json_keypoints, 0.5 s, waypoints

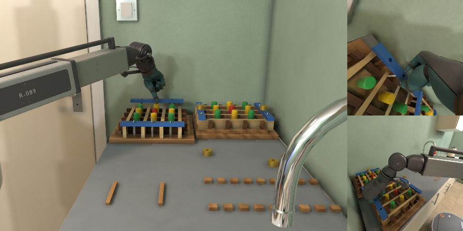R 656 502 1018, 32 -12 -94, 27 96 -3, 2, tips 16 32 122, 16 65 123, 7 33 70, -8 29 64, -17 31 56. Base. Camera 367 -769 1338, 26 92 -29, 96 -27 1
{"arm": {"points": [617.1, 516.5, 1130.5, 652.7, 490.9, 1018.3, 658.7, 512.4, 1017.5], "thumb": [15.9, 31.6, 122.2], "index": [15.6, 65.2, 122.7], "middle": [6.8, 32.8, 70.1], "ring": [-7.8, 29.0, 64.0], "little": [-16.9, 31.0, 56.4]}, "base": [0.0, 0.0, 0.000]}

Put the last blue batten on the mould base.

{"arm": {"points": [617.1, 516.5, 1116.8, 653.0, 492.0, 1004.5, 658.4, 511.2, 1003.8], "thumb": [17.0, 47.4, 116.9], "index": [17.4, 51.8, 119.7], "middle": [6.8, 32.9, 69.5], "ring": [-8.1, 29.3, 62.6], "little": [-16.1, 31.1, 56.9]}, "base": [0.2, -0.1, 0.000]}
